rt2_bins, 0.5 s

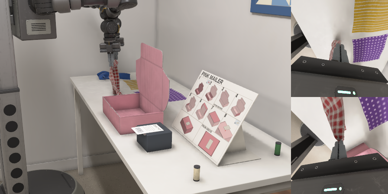R 444 -136 990, 4 -2 -100, 85 -52 5, 2. L 551 38 989, 4 -3 -100, 85 -52 5, 2. Base. Camera -376 -2002 1412, 47 84 -29, 87 -49 1

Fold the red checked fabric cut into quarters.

0 166 135 158 124 118 162 249 142 148 158 121 119 161 248 128 128 128
